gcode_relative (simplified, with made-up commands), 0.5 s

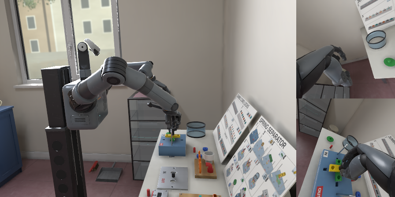R 518 -41 121, 0 0 -100, 54 84 0, 24, tips 17 26 123, 25 66 125, 6 66 125, -14 43 56. L 462 332 214, 1 1 -100, -96 -28 -1, 23, tips 18 -19 108, 26 -73 109, 6 -44 75, -13 -40 66. Base. Camera 479 -1294 573, -7 97 -22, 100 6 -5

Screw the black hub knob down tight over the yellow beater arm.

T1 G91 G1 X0.1 Y-0.3 Z-0.3 A0.4 B0.4 C17.8 S33.7
T1 M100 (thumb) 0.0 -3.4 0.0
T1 M100 (index) 0.2 5.7 0.2
T1 M100 (middle) 0.0 6.0 0.2
T1 M100 (ring) 0.0 -3.1 7.4
T2 G91 G1 X0.0 Y0.0 Z0.0 A0.0 B0.0 C0.0 S22.8
